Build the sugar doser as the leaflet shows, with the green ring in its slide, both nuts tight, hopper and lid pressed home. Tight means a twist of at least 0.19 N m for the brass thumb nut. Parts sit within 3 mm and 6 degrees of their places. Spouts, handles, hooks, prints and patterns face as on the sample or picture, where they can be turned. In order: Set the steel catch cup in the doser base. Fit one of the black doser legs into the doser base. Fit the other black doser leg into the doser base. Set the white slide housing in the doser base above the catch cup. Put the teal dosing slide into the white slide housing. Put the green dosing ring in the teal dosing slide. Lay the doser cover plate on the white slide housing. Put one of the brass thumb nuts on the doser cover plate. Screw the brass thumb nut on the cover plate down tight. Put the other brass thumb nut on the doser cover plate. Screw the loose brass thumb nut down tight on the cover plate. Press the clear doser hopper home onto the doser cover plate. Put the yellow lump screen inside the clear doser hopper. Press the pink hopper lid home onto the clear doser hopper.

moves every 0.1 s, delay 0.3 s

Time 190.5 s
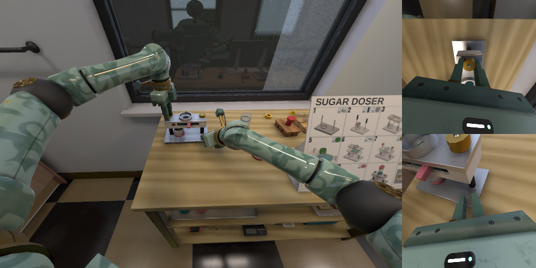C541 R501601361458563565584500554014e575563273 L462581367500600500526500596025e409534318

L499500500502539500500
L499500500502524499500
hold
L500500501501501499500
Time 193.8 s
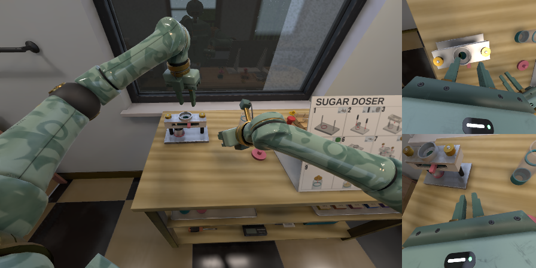C541 R520584342469567567592503540014e597553265 L487565367509598519593498463040e423538323

R538481466493512499500 L553499498511509495500
R538481466493512498500 L552499498511509495500
R538480465493512498500 L552501498510509494500
R538480465493512498500 L548504498509508495500e527509495
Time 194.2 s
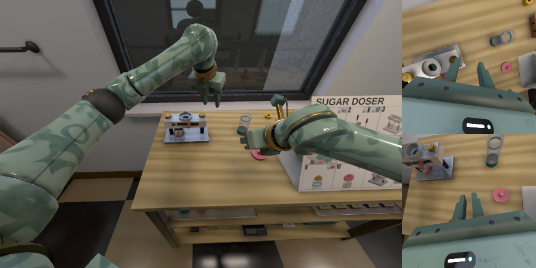C541 R536575328482574565597504522014e609543256 L510565366520593531587498451040e438542325

R538481466493512498500 L537509498508506495500e519509496
R538481466493512499500 L526512499506505496500
R537481466493512499500 L512509500504503497500
R535482468493511498500
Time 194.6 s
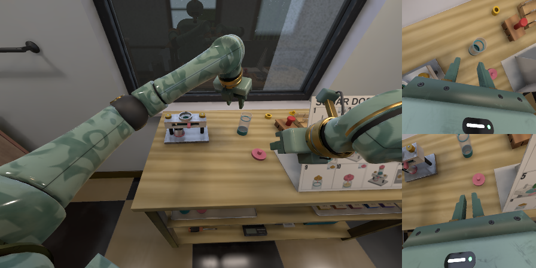C541 R553567313495580560600504504014e618532244 L533566366531586540580500439040e452546323

R528484473494509499500
R520488480496507499500
R512494489497504499500 L500500500
hold
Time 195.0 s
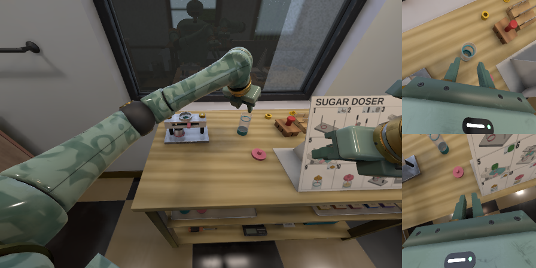C541 R569559299506585553599501486014e624524229 L540569366536582544577500436040e454549323

hold
hold
L502508503500500500535
L505517507
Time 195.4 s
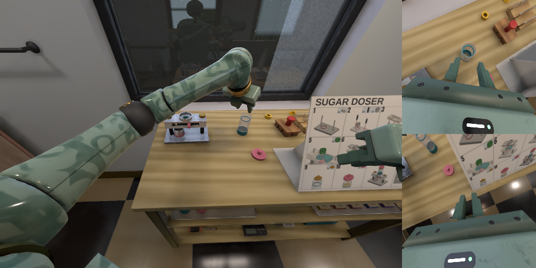C541 R575556294510587549598500480014e626522223 L540569366537582544577500436040e454550323

L507523510499500501500
L508524511
L508524511
L508521510
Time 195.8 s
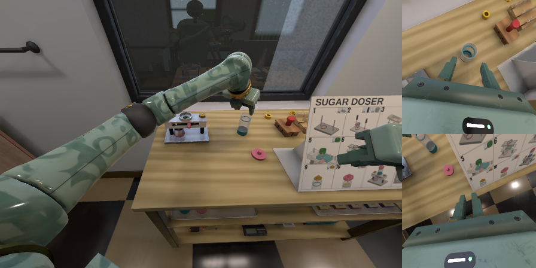C541 R575556294510587548598500480014e626522224 L541573367537582543577500436071e456551322

L508519510
L508519510
L508517509
L506514507
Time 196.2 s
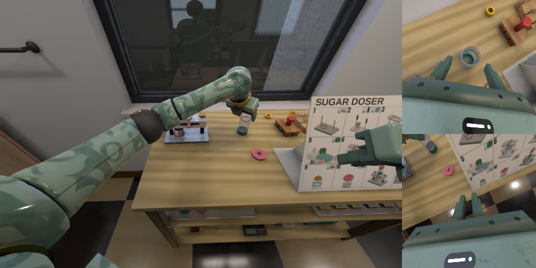C541 R575556294510587548598500479014e626522224 L544583372536583543577500436075e460555320

L504508503
hold
L499499500
hold
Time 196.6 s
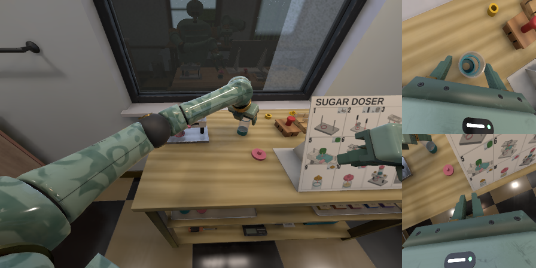C541 R575556294510587548598500479014e626522224 L548591376536583543576500436075e465556318

hold
hold
L501499499
L503499499501500499500
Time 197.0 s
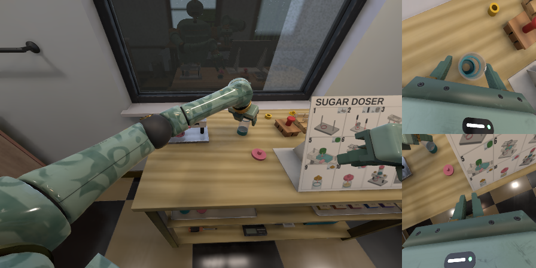C541 R575556294510587548598500480014e626522224 L548592377536583543576500436075e466557318

hold
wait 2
L500499499500500500460
L500499499500500500460
L500499500500500500460
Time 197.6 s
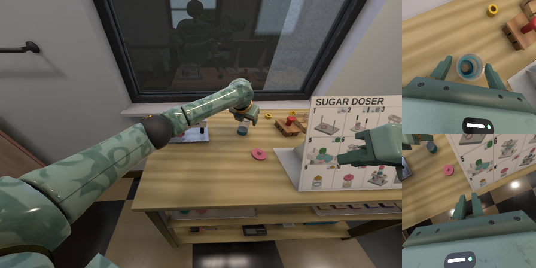C541 R575556294510587548598500480014e626522224 L549592376537582543576500436075e466557318

L500500499500500500460
L500500500500500500490
L500500500500500500490
L499500500500500499490
hold
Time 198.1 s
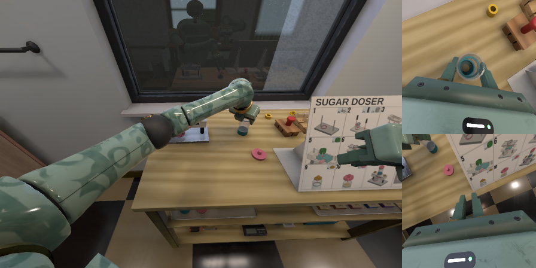C541 R575556294510587548598500480014e626522224 L549592376536582544576500436048e466557318

L500500500
hold
hold
hold
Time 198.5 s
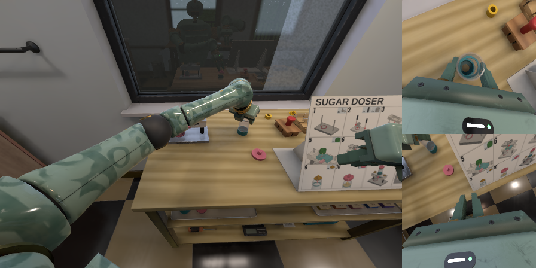C541 R575556294510587548598500480014e626522224 L549592376537582543576500436048e466557318

L500500500500500500500
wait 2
L499489499
L496477498500499500500
L488467494500496500500
L479463489500492500500
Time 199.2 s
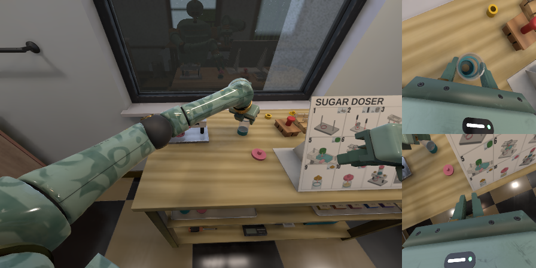C541 R575556294510587548598500480014e626522224 L549591376536582543577500436048e466557318

L472460485500489500500
L468459483499488500500
L466459482499487500500
L465459482500487501500
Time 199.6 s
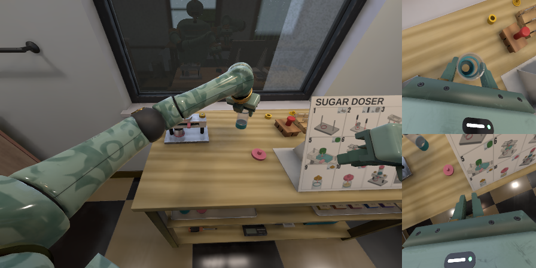C541 R575556294510587548598500480014e626522224 L542577373533582547582500442048e461553320

L463462481500486501500
L460468480499486500500
L454479479499486500500
L449490479499485501500
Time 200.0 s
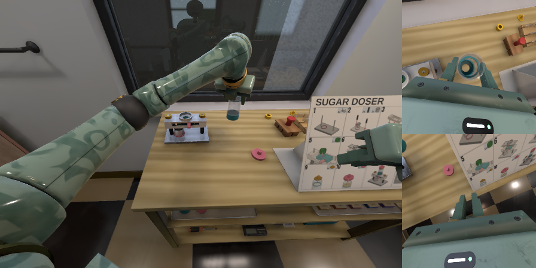C541 R575556294510587548598500480014e626522224 L528560366524582553591500459048e451546324

L446497485499486501500
L444501492499486501500
L445508501499486501500
L449513507499487500500
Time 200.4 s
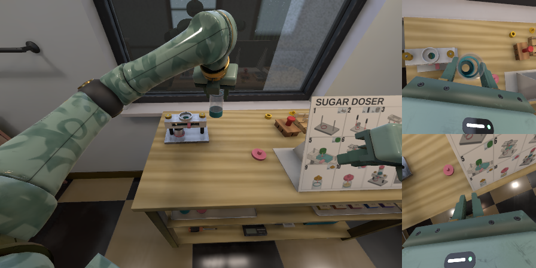C541 R575556294510587548598500480014e626522224 L508552357512581557598499480048e437536325

L460515507499489500500
L470512506500492501500
L484506503500495501500
L494501501500498500500
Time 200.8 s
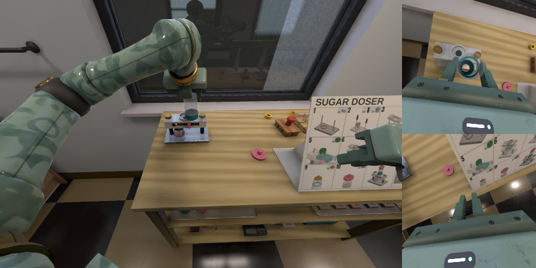C541 R575556294510587548598500480014e626522224 L485556358502582558600499499048e418534322

hold
hold
L501500507
L501501516
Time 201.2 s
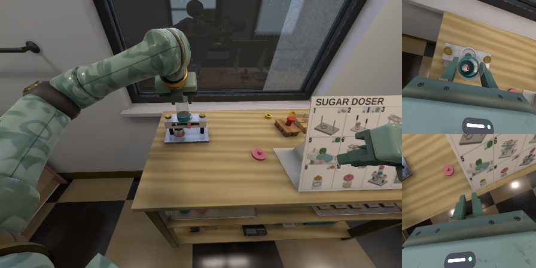C541 R575556294510587548598500480014e626522224 L479559360498582557600500505048e412536320

L501502522501501500500
L500502523
L500503517
L501505510
